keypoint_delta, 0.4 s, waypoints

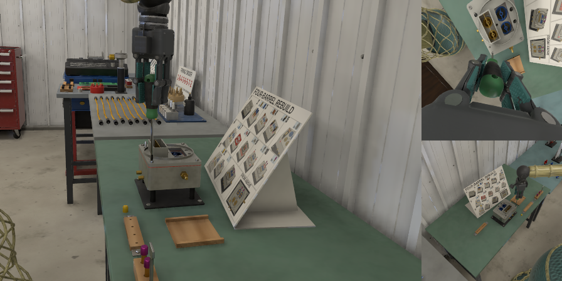R -126 143 916, 0 100 -1, 90 0 -43, 30. Base. Camera 413, 1 26 97, 100 -6 0

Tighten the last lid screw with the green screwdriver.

R502500497527501471473501531
